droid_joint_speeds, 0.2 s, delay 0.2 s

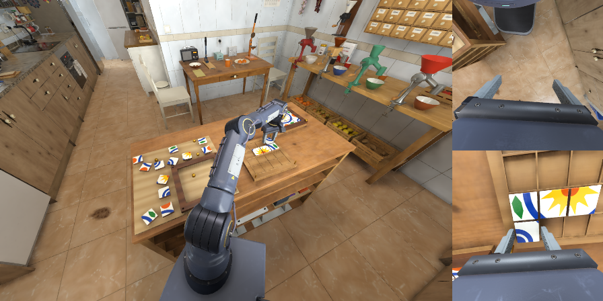R joints 98 52 -42 35 43 83 -63, -135 -788 41, 0 0 -100, 85 53 0, 56. L joints -22 10 -1 83 -19 94 21, 405 183 324, 0 0 -100, 0 100 0, 110. Torso joints 513. Base. Head -79 47. Camera -14 -80 666, 13 -67 -73, -98 -20 0

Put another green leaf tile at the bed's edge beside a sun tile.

[-0.13, -0.32, -0.04, 0.13, -0.12, 0.19, 0.06, 0.49, 0.00, 0.00, 0.00, 0.00, 0.00, 0.00, 0.00, 0.00, 0.000, 0.000, 0.000, 0.00, 0.00, 0.00]
